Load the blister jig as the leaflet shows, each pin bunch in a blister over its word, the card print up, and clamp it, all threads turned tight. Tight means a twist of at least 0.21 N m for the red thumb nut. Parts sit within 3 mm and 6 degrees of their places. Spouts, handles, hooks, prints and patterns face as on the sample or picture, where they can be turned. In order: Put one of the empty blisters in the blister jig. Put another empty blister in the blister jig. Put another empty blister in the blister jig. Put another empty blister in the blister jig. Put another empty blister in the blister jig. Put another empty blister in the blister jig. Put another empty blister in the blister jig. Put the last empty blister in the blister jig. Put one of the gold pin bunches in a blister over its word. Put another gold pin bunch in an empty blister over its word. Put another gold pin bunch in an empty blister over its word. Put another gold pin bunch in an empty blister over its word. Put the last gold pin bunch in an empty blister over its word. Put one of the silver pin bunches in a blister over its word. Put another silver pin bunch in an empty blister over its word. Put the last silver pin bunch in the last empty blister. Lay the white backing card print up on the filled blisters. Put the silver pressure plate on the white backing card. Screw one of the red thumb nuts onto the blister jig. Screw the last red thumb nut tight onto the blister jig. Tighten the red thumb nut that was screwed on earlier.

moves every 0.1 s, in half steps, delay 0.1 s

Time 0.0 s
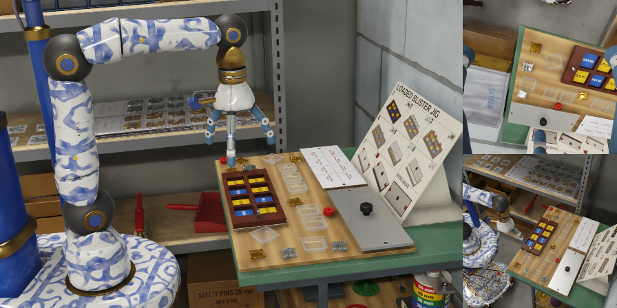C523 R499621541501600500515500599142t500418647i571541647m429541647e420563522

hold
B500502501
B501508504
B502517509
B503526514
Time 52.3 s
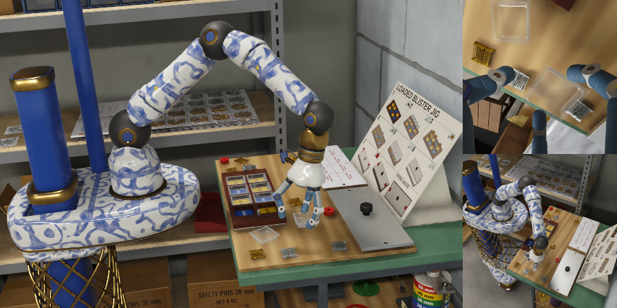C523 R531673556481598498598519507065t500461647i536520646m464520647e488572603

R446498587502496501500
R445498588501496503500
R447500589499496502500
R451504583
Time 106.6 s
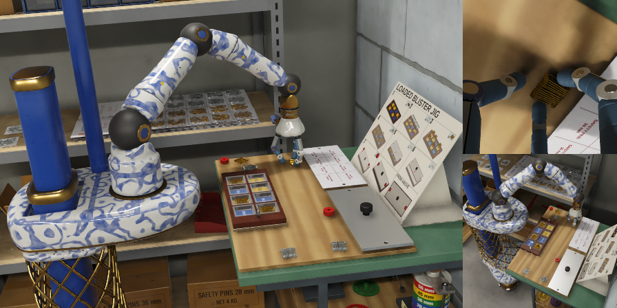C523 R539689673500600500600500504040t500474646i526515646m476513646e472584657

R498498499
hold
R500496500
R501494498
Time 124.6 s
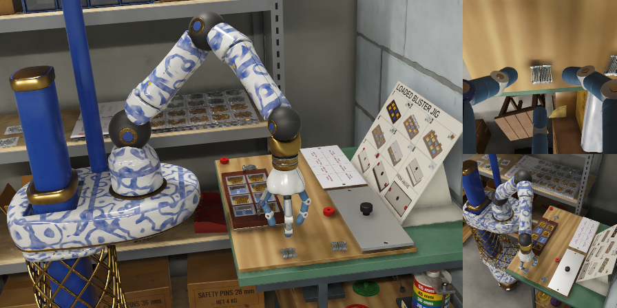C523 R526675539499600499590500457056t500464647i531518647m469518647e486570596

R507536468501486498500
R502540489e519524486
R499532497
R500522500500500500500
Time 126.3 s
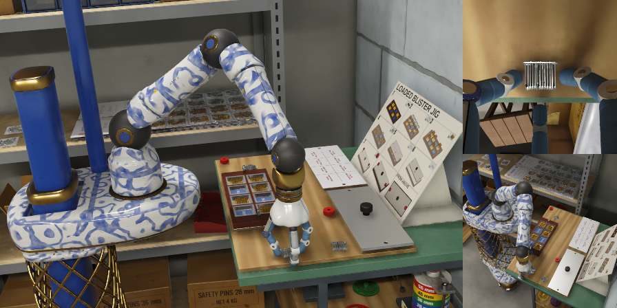C523 R527689535500600500592500461041t500474647i527516648m476514647e492578590

Rt500503499i496498499
Rt500505498i494496497m501499499
R498504499
R498502499t500504499
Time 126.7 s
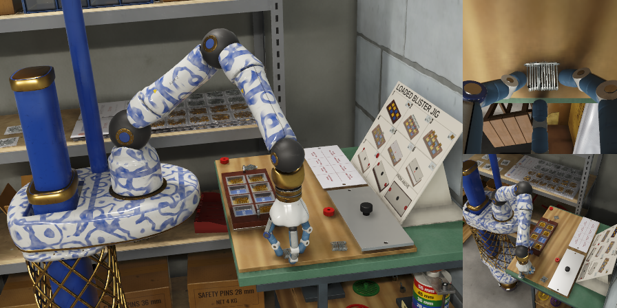C523 R527689535500600501592500461037t500475647i527516647m480511646e492578590

Rt500503499i494495499
R500500500
R500498500
R500496500
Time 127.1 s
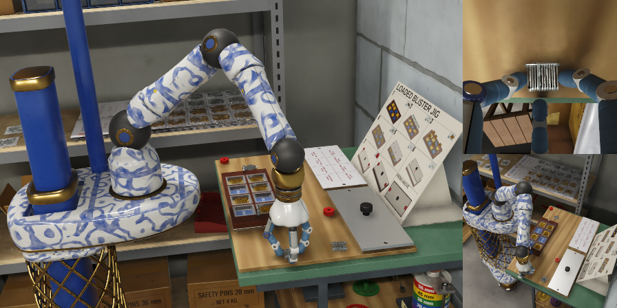C523 R527689535500600500592500461036t500475647i526516647m481511646e492578590

R500488500
R500476500
R500458500
R498444503
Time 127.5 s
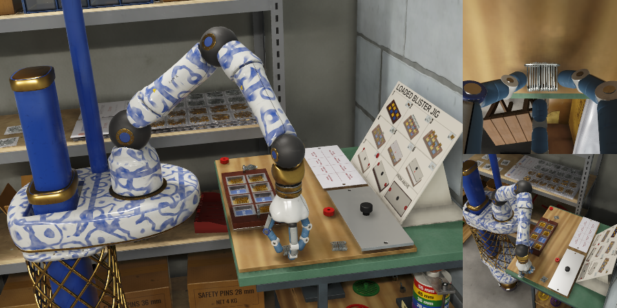C523 R527684535500600500592500461036t500475647i526516647m481511646e490575591

R489446519
R479456539
R466474561e463460547
R458490580
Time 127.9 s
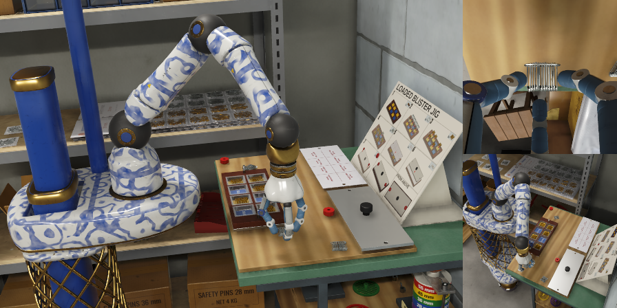C523 R522675543500600500592500461036t500475647i526517647m481511646e483567598

R454498590
R450498592
R449498593
R452500593t500504499i496494498
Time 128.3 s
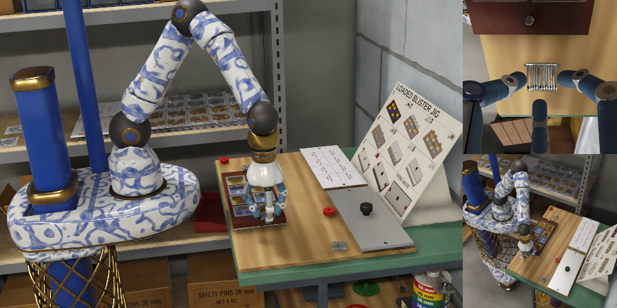C523 R512675562500600500592500461036t500475647i525517647m481511646e470558607

R453502591
R455506581
R467516560
R479522539
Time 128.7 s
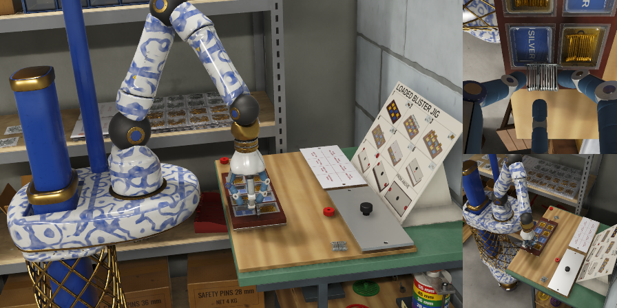C523 R503676579500600500592500461036t500474647i526516647m481511646e459553612

R491522520
R496518507500498500500
R500510500
R501504498500500500500
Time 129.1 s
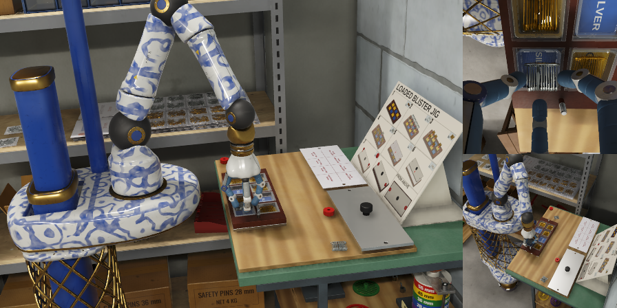C523 R501680582500600500592500461036t500474647i526516647m481511646e461554612

hold
hold
R497500501
R496502499500502500500
R496504499500504500500
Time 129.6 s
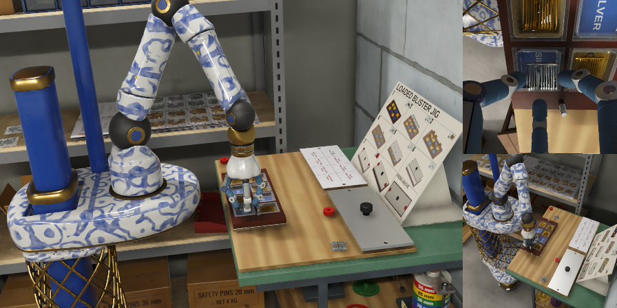C523 R501681582500600500592500461036t500474647i526516647m481511646e461554612

R496506499500504500500
R496506499
R498504499t500503499i497496499
Rt500501500i499499500
